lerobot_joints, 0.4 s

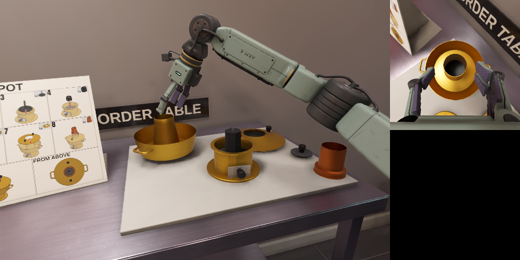R joints 15 105 -64 62 -89 88 3, 874 262 176, 36 39 -85, 74 -67 0, 86. Torso joints 575. Camera 208 378 333, 90 -26 -34, -30 -95 -5
{"j1.pos": 14.8, "j2.pos": 105.4, "j3.pos": -64.1, "j4.pos": 62.0, "j5.pos": -89.4, "j6.pos": 87.7, "j7.pos": 3.0, "grip.pos": 72, "t1.pos": 575.3}

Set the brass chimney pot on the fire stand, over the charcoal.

{"j1.pos": 13.6, "j2.pos": 103.1, "j3.pos": -66.1, "j4.pos": 61.9, "j5.pos": -90.9, "j6.pos": 85.0, "j7.pos": 2.9, "grip.pos": 72, "t1.pos": 575.3}
